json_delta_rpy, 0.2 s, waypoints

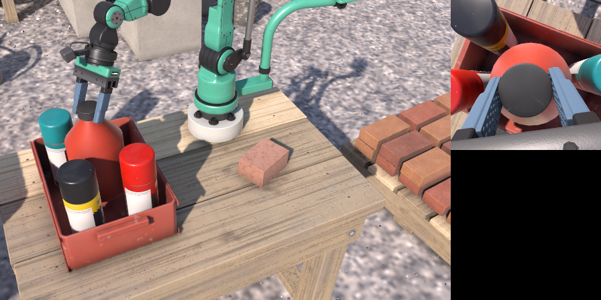R 150 -336 245, 25 -39 -89, -85 -53 0, 41. Camera 895 -444 782, -67 36 -66, 44 90 4

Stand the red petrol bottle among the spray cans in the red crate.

{"arm": {"position": {"x": 2.0, "y": -1.1, "z": -27.0}, "rotation": {"roll": 0.1, "pitch": 0.0, "yaw": 0.2}, "grip": 0.41}}
